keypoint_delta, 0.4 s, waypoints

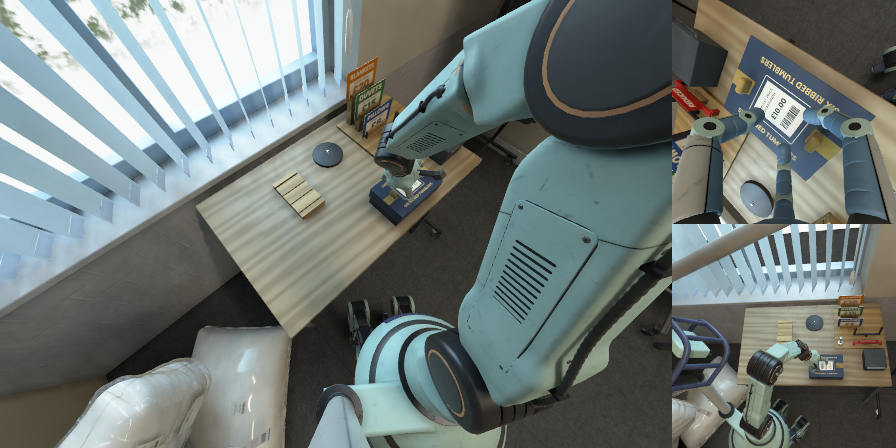R 209 563 396, 36 89 29, -66 46 -59, 51, tips 0 -33 147, 29 17 147, -29 17 147. Base. Camera 690, 0 91 42, 100 0 0

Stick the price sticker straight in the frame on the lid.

R487506491515476514529488526i500500499m500500500 B500500500
